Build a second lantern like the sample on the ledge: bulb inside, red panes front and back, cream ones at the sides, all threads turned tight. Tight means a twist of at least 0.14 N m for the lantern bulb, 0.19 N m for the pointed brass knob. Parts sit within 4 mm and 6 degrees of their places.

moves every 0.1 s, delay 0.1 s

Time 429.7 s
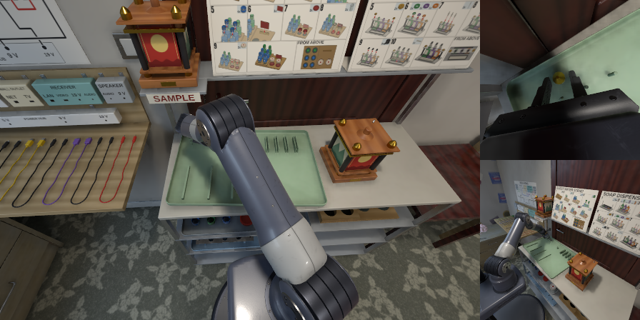C551 R466667420513581557597500477037e494568330

R501499501
hold
hold
R501499499501500500463
hold
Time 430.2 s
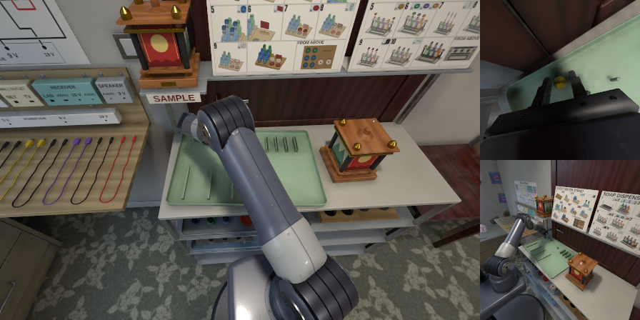C551 R466667421513581557597500477037e494568330

R501499499500500500500
hold
hold
hold
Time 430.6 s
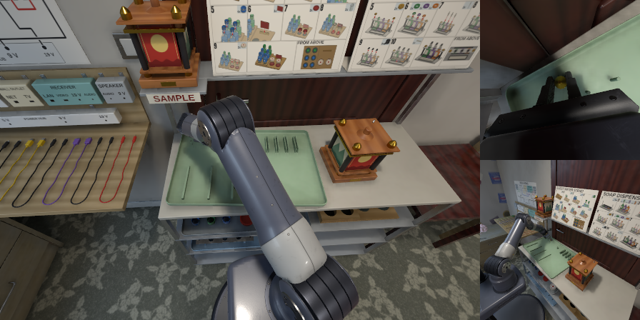C551 R466667421513581557597500477024e494568330

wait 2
R502495493
R503490487
R503485483
R504485481
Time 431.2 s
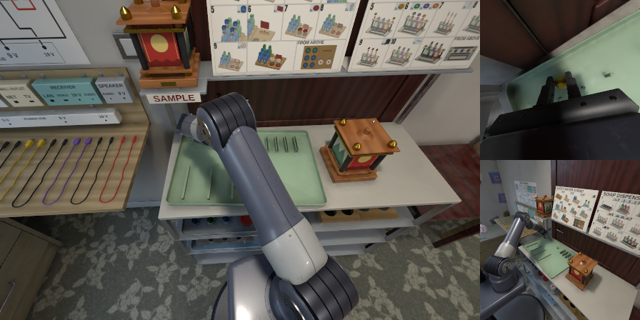C551 R467664417513581557597500477024e495564327

R504486483
R505489486
R509494486
R514497484
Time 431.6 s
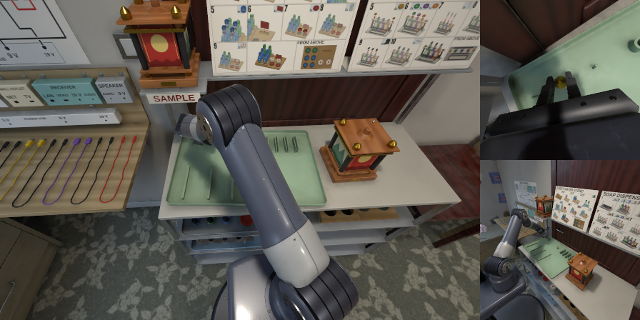C551 R469660410513581557597500477024e497557323

R519498481
R522499480
R523500479
R523499479
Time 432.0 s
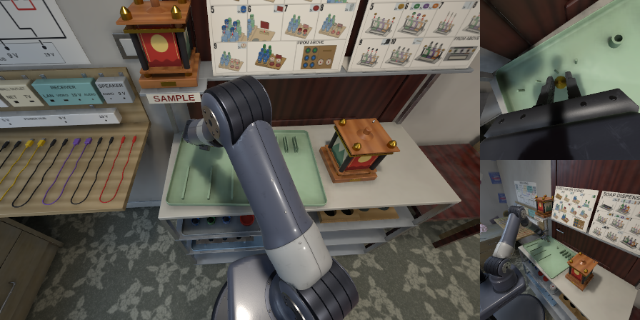C551 R477660402513581557597500477024e501551319

R519499482
R516499486
R518499491
R522499496
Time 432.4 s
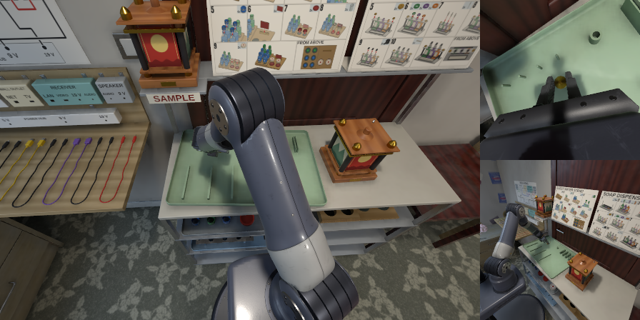C551 R485660396513581557597500477024e505546316

R526500498
R528499498
R530498498
R530499498
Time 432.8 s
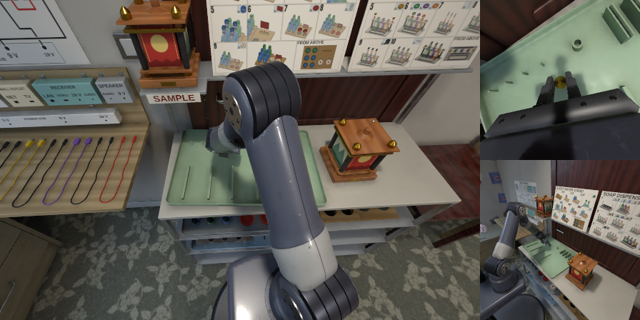C551 R496660395513581557597500477024e510544316

R530499499
R529499499
R530500498
R530499498
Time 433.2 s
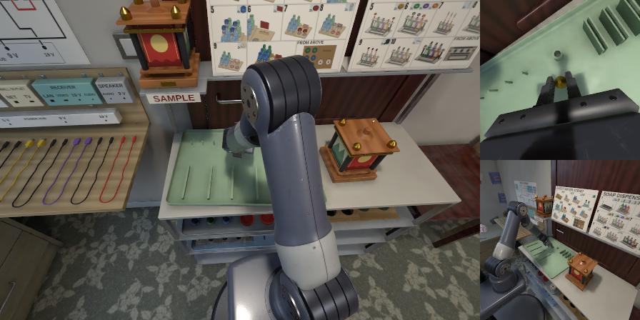C551 R509660394513581557597500477024e517542317

R530499498
R529499498
R525500498
R519497499
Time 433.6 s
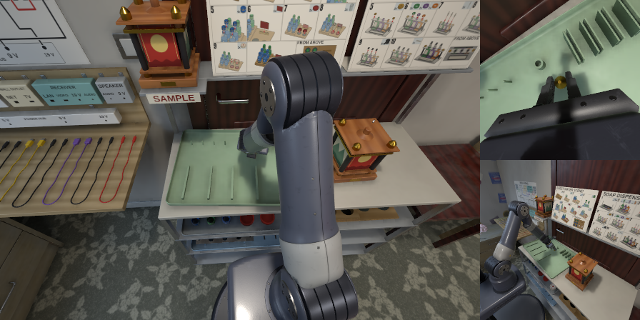C551 R520660394513581557597500477024e523540317

R514486499500499500500
R510474499500498500500
R509471499500498500500
R509473500500498500500
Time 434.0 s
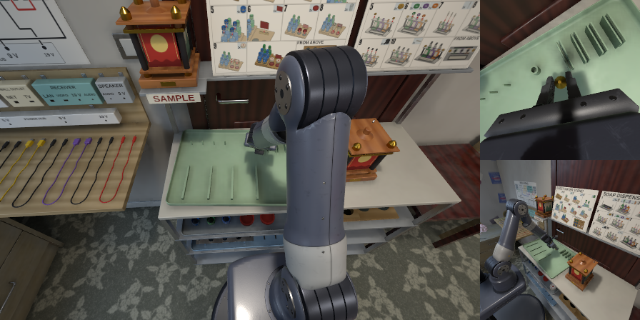C551 R525651394512581557598500479024e528535310

R509474500500497500500
R510475500500497499500
R514479501500496499500
R519483501500495500500
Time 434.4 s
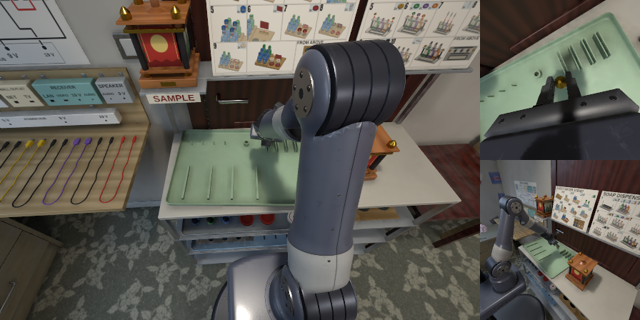C551 R530641394510581558599500484024e532531303

R522485501501494500500
R522486501500494500500
R522487501500493500500
R523489501500493500500
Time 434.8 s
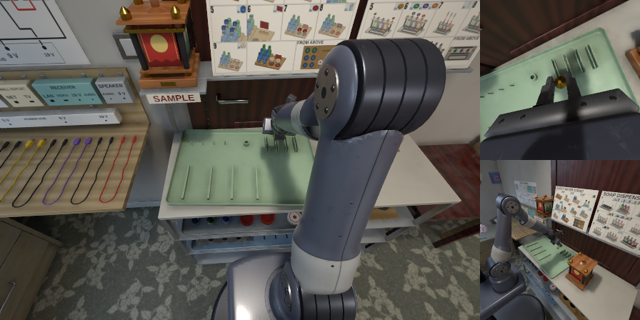C551 R539635394504581559600500493024e537529299

R525489500500493499500
R524489501500493499500
R524489501500493500500
R524490501500493500500
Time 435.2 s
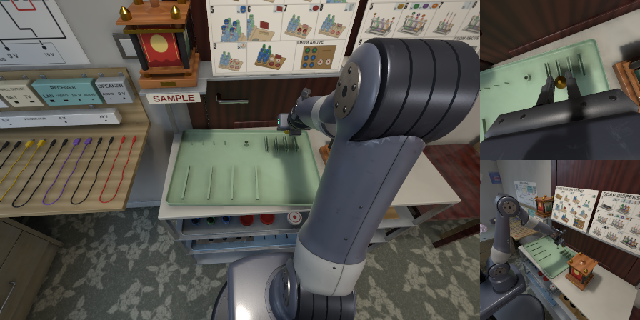C551 R549631395498581559600500503024e541528297

R524489501500493500500
R525488501500493500500
R533485501500491499500
R542482501500488499500
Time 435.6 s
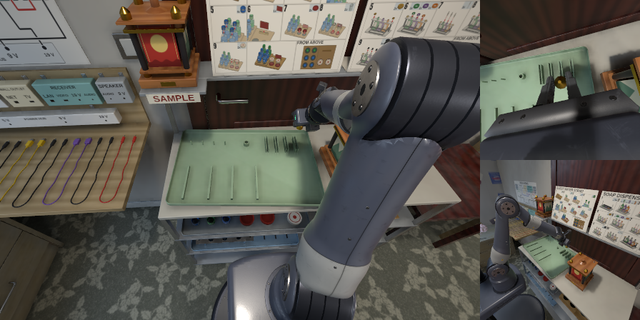C551 R561625396492581558599500515024e546528296

R547480501500486500500
R548479502501486500500
R548479502501487500500
R547479502500487500500
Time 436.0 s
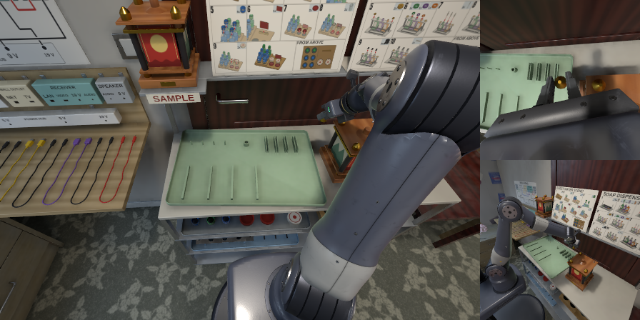C551 R582617396480581556594500535024e556531298

R547479502500487499500
R547480502500487499500
R547480501500487500500
R547481501500487500500
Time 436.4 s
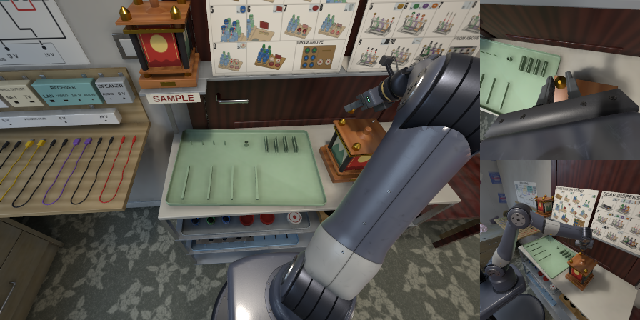C551 R602608397469581550585500553024e569538304

R547486501500487500500
R546495502500487500500
R536516501501490500500
R523532501501493500500
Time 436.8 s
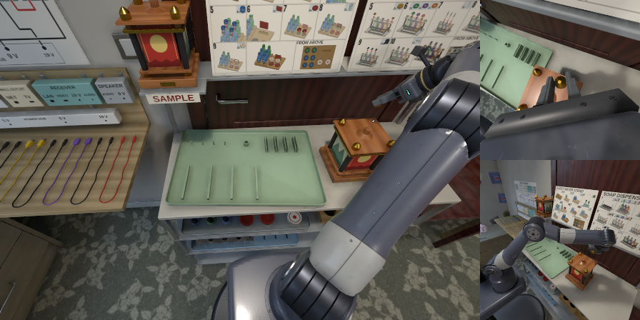C551 R621607397460581543574500568024e584552312

R510524500
R503509500
R499499499
hold
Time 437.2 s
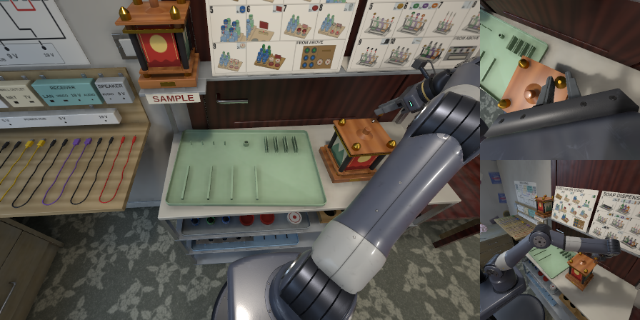C551 R624614397459581543572499570024e587556314

R499500499
R501508499500499500500
R502516499
R501513500
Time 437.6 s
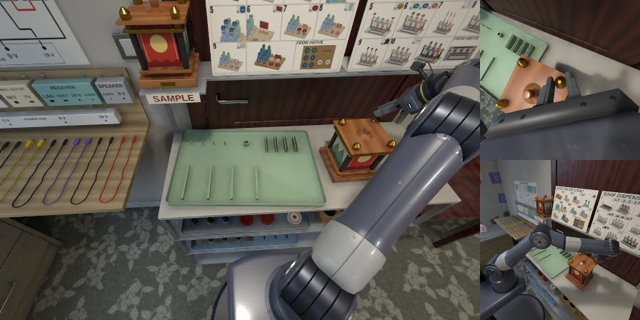C551 R624617397459581542571499570024e588557314

hold
R499499499
hold
hold
hold
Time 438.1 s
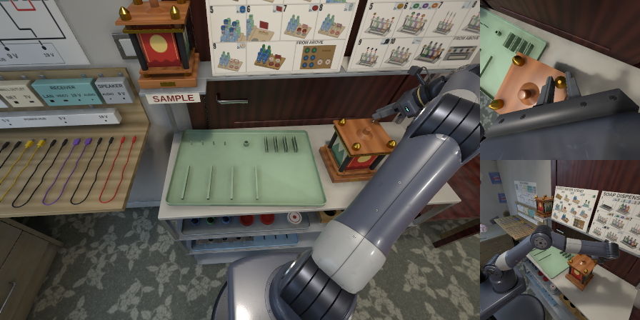C551 R624619397459581542571499570024e588557315

R499499499
R498499499
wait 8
R499503499
R498507499
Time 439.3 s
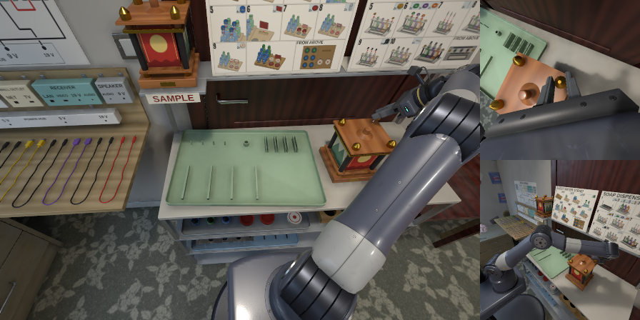C551 R624619397459581542571499570024e588557315

R498507499
R499505499
R500504499499500500500
hold
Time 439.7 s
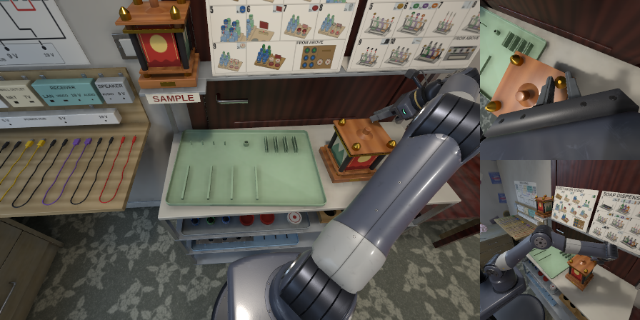C551 R624622397459581542571499570024e588558315

hold
hold
R500499498
R501500498
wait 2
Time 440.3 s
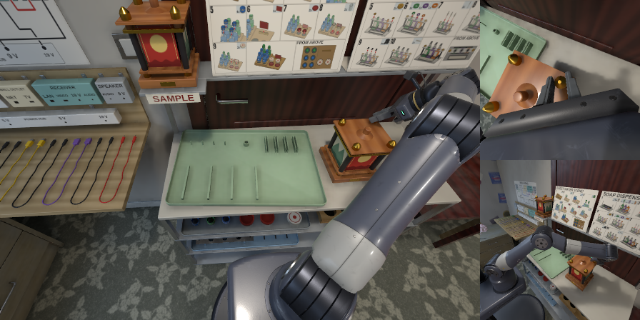C551 R624623398458581542571500570024e588558315

R501500498500500500510
R501500498500500500507
hold
hold
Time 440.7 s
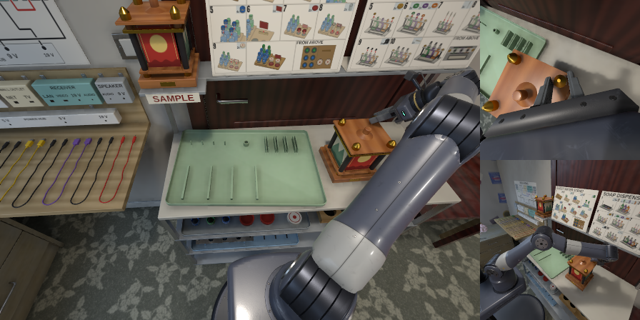C551 R624623397458581542571500570031e589558315

R499500499498500497500
R499500499493500492500
R499500499489499489500
R500500499488500488500
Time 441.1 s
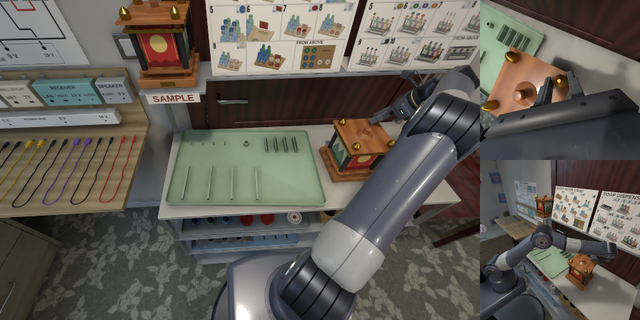C551 R624623397466588534571500571031e586558317

R501501499488500488500
R500499498489500488500
R500500498489500488500
R501499498488500487500
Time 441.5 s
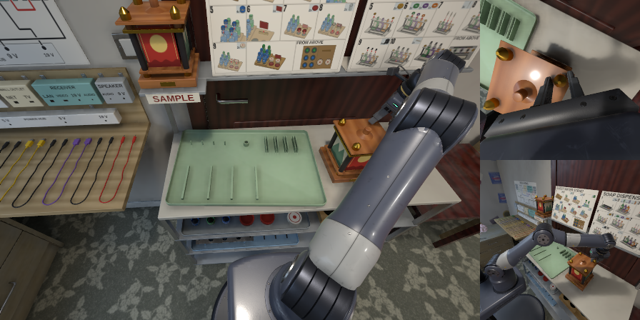C551 R625624397483597518571500571031e582558321

R501500498488500488500
R501500498488500488500
R500500498491490490500
R499500499496471495500
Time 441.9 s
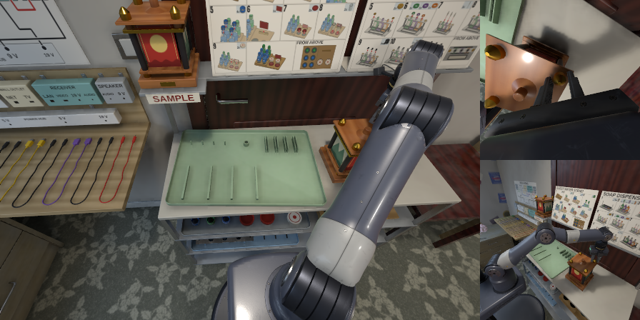C551 R625624396499600501567500575031e578561326

R500499499499457498500
R500499499500453500500
R499499499500453500500
R500499499500452500500
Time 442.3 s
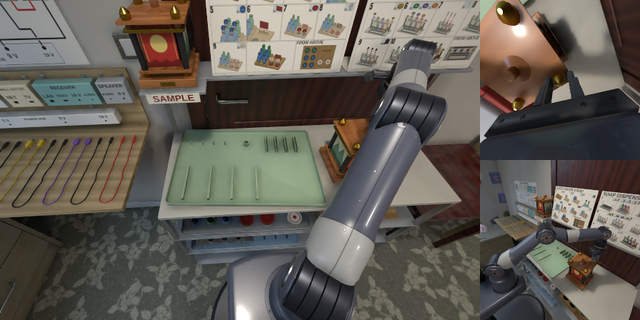C551 R625624396500600500506500600031e578561326

R499499499500452500500
R499499499500453500500
R499499499501464500500
R500499499501482500500
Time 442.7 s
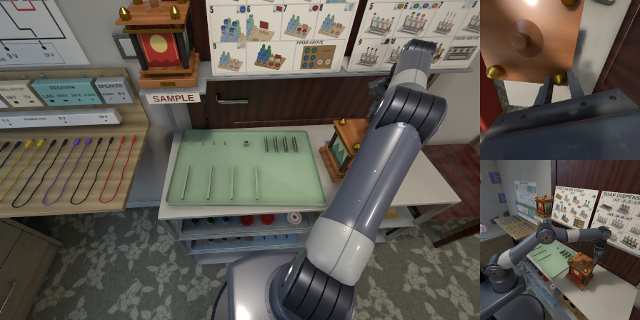C551 R625624396500600500444500583031e577561326

hold
hold
hold
R499499499500500500487
hold
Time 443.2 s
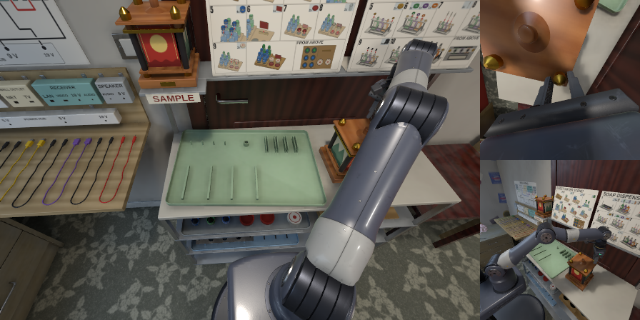C551 R625624396500600500440500580029e578560326

hold
hold
R499499500500512500500
R499499499500533500493
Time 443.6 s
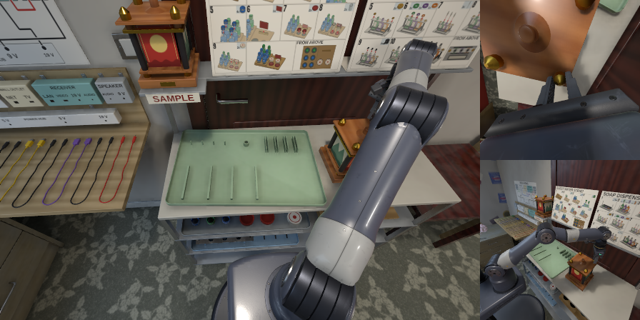C551 R625624396500600500446500584024e577561326

R499499499500548500504
R499499500500553500500
R499499500500553500500
R499499500501553500500
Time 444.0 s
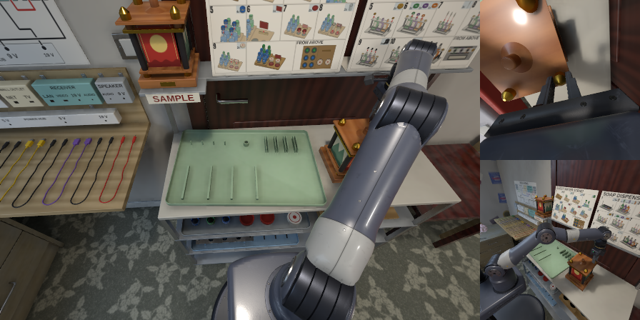C551 R625624396500600500518500598024e578561326

R499499500501553500500
R499499500500554500500
R499499500500553500500
R499499500501553500500
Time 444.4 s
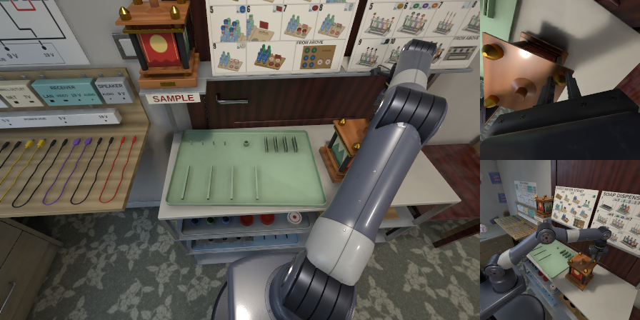C551 R625624396500600499583500556024e578561326

R499499500501553500500
R499499500501553500500
R499499500501552500500
R499499500501553500500
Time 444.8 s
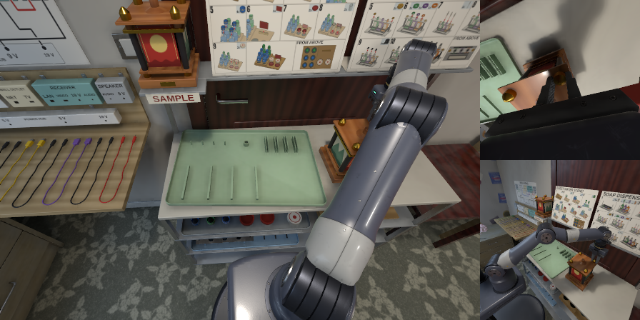C551 R625624396500600500598500481024e577561326

R499499500501554500500
R499499500501554500500
R499499500500553500500
R499499500500553500500
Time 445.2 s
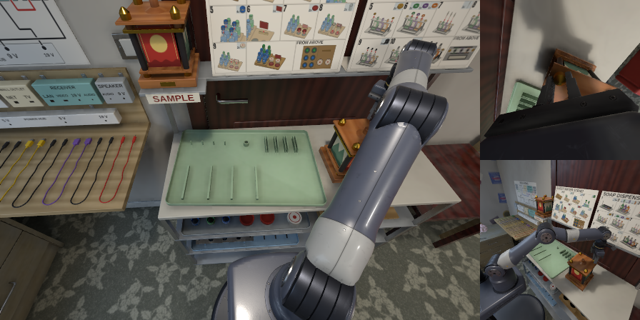C551 R625624396500600499554499416024e578561326

R499499500501553500500
R499499500501553500500
R499499500501541500500
R499499500501519500500
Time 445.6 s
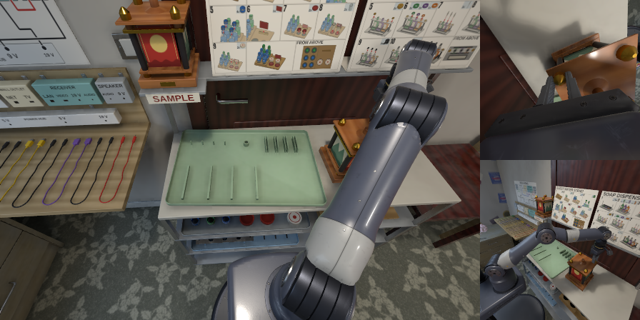C551 R625624396500600499485500401024e578561326

hold
hold
R499499500501500500510
R499499500501500500507
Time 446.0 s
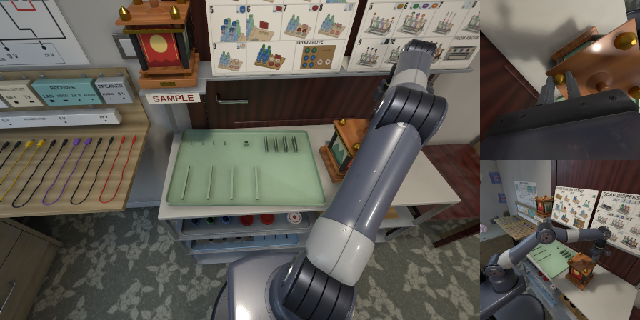C551 R625624396500600500480500402025e577561326

hold
hold
R500499498500496500500
R500499498500478500500
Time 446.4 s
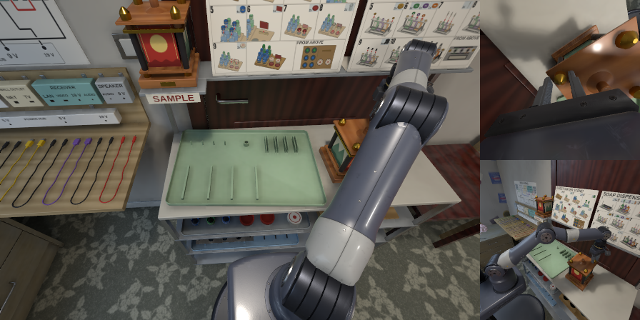C551 R625624396500600500482500402031e577560326

R500499499500458500500
R500499499500448500500
R500499499500447500500
R500499499500447500500
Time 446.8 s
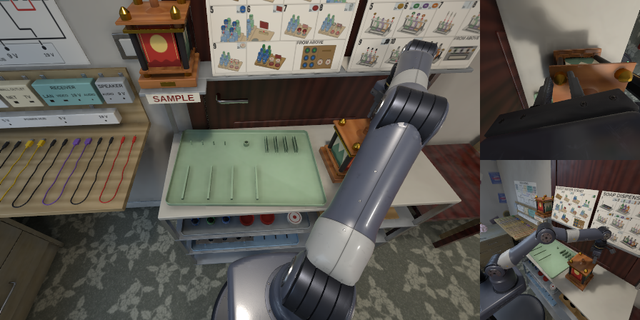C551 R625624396500600500550500413031e578561326

R499499499500447500500
R499500499500448499500
R500499499500448499500
R500499499500446500500
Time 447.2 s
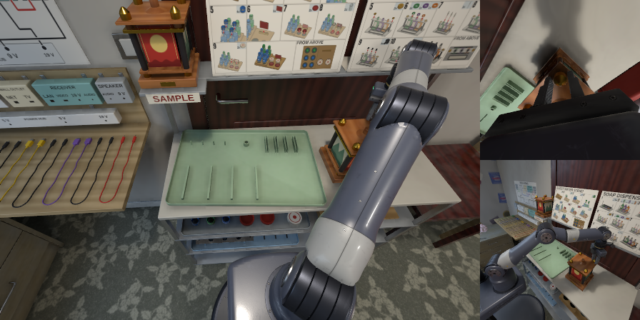C551 R625624396500600500597500475031e578560326

R500499499500447500500
R499499499500447500500
R499499499500447499500
R499499499500447499500
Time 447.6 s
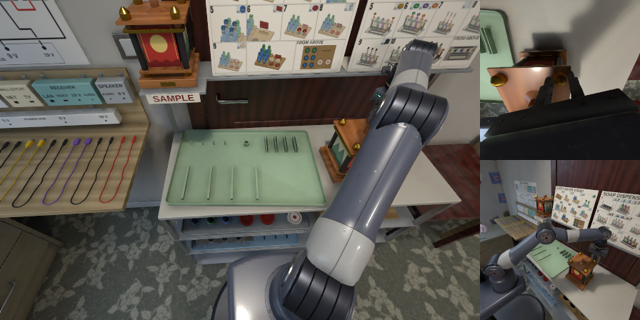C551 R625624396500600500586500551031e578561326

R500499499500447500500
R500499499500447500500
R500499499500447500500
R499499499500447500500
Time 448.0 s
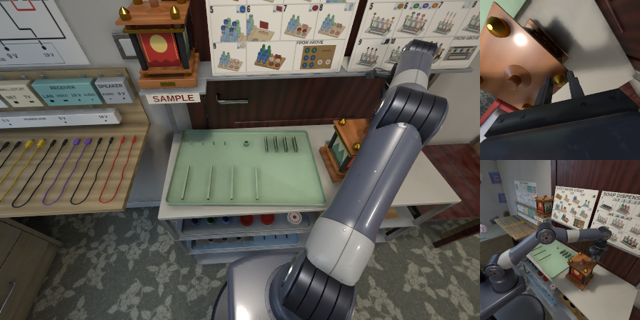C551 R625624396500600500523500597031e578561326

R499500499500448500500
R500499499500447499500
R500499499500450499500
R499499499500469500500
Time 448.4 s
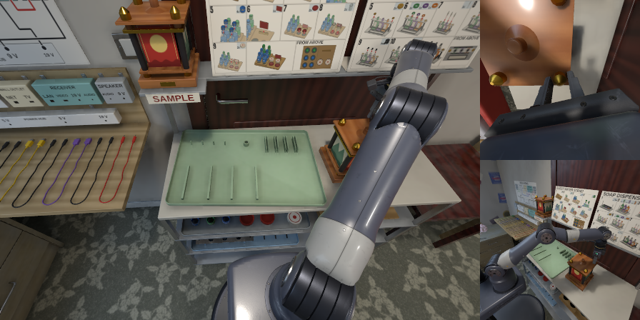C551 R625624396500600500449500586031e578561326

R499499499500489500500
R500499499
hold
R500499499500500500487
hold
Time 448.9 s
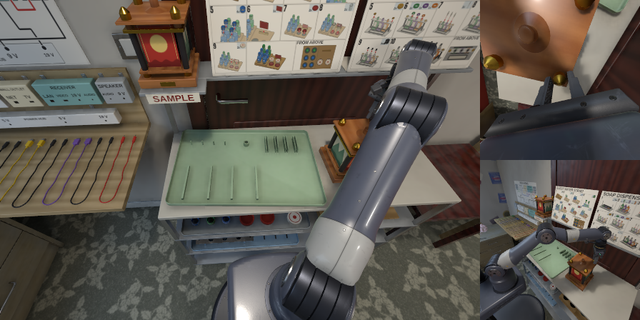C551 R625624396500600500440500580031e578561326

hold
hold
R499499499501504500500
R499499499501522500493
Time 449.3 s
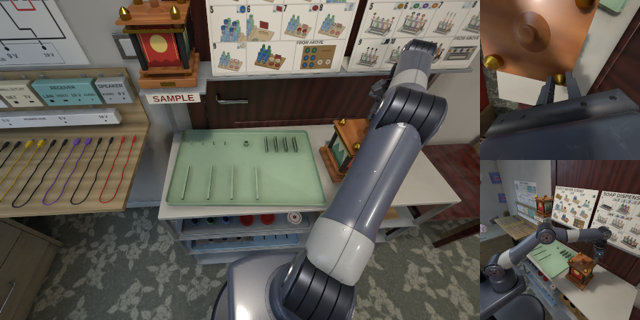C551 R625624396500600500441500581024e578561326

R499500499500542500500
R499499499500551501504
R499499499500553501500
R499499500500553500500
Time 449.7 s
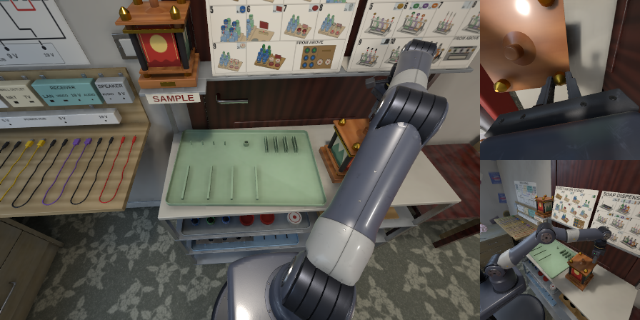C551 R625624396500600500497500600024e578561326

R499499500500554500500
R499500500501554500500
R499500500501553500500
R499499500500552500500
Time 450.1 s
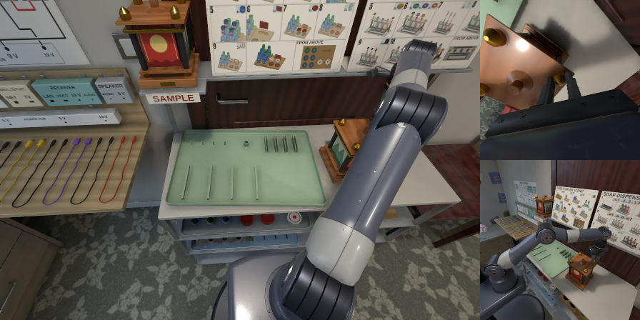C551 R625624396500600500570500571024e578561326

R499499500500553500500
R499499500501554500500
R499499500501554500500
R499499500501553500500
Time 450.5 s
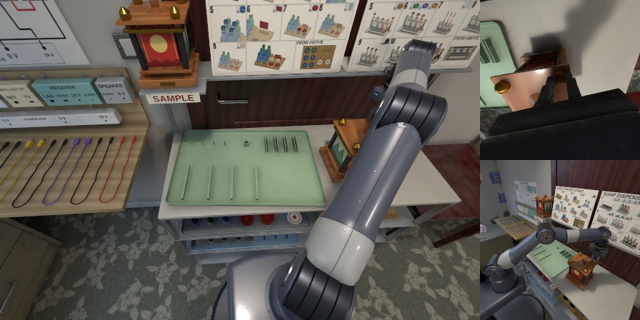C551 R625624396500600500600500500024e577561326

R499499500501552500500
R500499500501553500500
R500499500500553500500
R500499500500554500500
